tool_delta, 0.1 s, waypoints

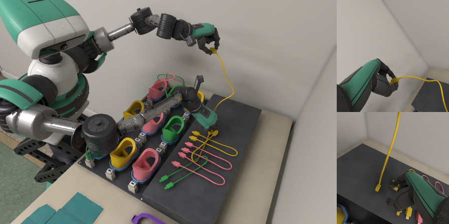R 164 704 693, 2 94 34, 88 15 -46, 17, tips 16 25 124, 15 69 125, 6 43 74, -10 41 66, -21 39 59. L 166 405 789, 44 87 23, -76 50 -41, 3, tips 15 -34 123, 16 -60 125, 7 -45 63, -11 -43 56, -22 -42 50. Base. Camera 740, 0 67 74, 100 0 0

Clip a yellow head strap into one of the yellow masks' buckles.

R538503519507503501499t500499500i500500500m500500500l500500499 L500500499500500500497t502489498i502511496m500500500r500500500l501501501 B500500500
